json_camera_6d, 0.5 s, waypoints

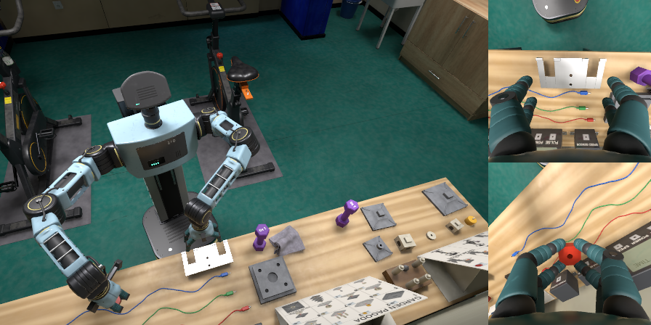R -402 429 893, -4 62 78, 95 27 -16, 10, tips 19 -13 131, 19 14 131, -19 14 131, -19 -13 131. L -156 293 1091, -4 62 78, 95 -22 23, 107, tips 18 62 131, 19 -61 131, -19 -61 131, -19 61 131. Base. Camera 1206, 4 -62 -78
{"right": {"position": [-0.402, 0.429, 0.893], "rotation": [0.307, -0.738, 0.601, 0.951, 0.266, -0.159], "gripper": 0.010, "thumb": [0.019, -0.013, 0.131], "index": [0.019, 0.014, 0.131], "middle": [-0.019, 0.014, 0.131], "ring": [-0.019, -0.013, 0.131]}, "left": {"position": [-0.156, 0.293, 1.091], "rotation": [-0.313, -0.752, 0.581, 0.949, -0.219, 0.227], "gripper": 0.107, "thumb": [0.018, 0.062, 0.131], "index": [0.019, -0.061, 0.131], "middle": [-0.019, -0.061, 0.131], "ring": [-0.019, 0.061, 0.131]}, "base": [0.000, 0.000, 0.000]}

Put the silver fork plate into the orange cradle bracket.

{"right": {"position": [-0.402, 0.429, 0.893], "rotation": [0.307, -0.738, 0.601, 0.951, 0.266, -0.159], "gripper": 0.008, "thumb": [0.018, -0.012, 0.131], "index": [0.019, 0.012, 0.131], "middle": [-0.019, 0.011, 0.130], "ring": [-0.019, -0.011, 0.130]}, "left": {"position": [-0.158, 0.371, 1.199], "rotation": [-0.312, -0.750, 0.583, 0.949, -0.217, 0.228], "gripper": 0.107, "thumb": [0.018, 0.062, 0.131], "index": [0.019, -0.062, 0.131], "middle": [-0.019, -0.061, 0.131], "ring": [-0.019, 0.062, 0.131]}, "base": [0.000, 0.000, 0.000]}
